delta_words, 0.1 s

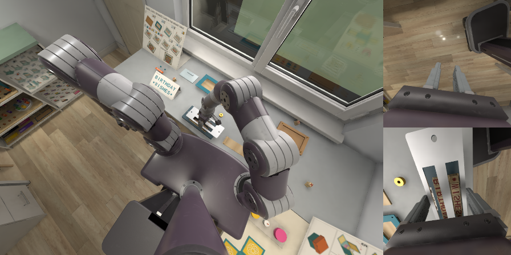R 88 754 335, 1 100 -1, -64 0 -77, 87. L -330 696 275, 0 100 -1, 49 -1 -87, 32. Base. Camera 822, 0 93 36, 100 0 0

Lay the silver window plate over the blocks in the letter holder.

R left 23 down 14 away 17 cw 1 close 10 L right 0 B500500500
